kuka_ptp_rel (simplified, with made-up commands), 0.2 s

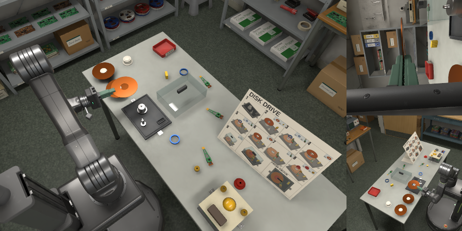R joints -87 53 118 -83 91 -99, 307 346 156, 98 -18 0, 0 0 -100, 1. Torso joints 492. Base. Camera 107 -405 1100, 32 42 -85, 80 -60 1

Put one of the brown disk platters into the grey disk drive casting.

GRIP(0.0)
SET_base({forward 9.8, left -13.1, turn_left 1.29})
